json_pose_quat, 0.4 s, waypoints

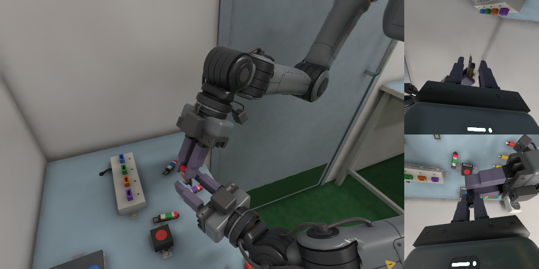R 647 -69 209, 47 16 -87, -32 95 0, 16. L 644 -64 174, 32 -95 0, 94 32 -12, 36. Base. Camera 767 232 547, -36 -71 -61, -90 44 2
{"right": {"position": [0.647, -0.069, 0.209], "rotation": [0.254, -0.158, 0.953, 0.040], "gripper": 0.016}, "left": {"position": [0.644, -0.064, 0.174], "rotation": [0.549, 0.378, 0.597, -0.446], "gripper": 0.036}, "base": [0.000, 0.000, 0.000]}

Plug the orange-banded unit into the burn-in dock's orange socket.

{"right": {"position": [0.697, -0.168, 0.179], "rotation": [0.284, -0.067, 0.956, 0.019], "gripper": 0.000}, "left": {"position": [0.627, -0.011, 0.173], "rotation": [0.550, 0.379, 0.596, -0.446]}}
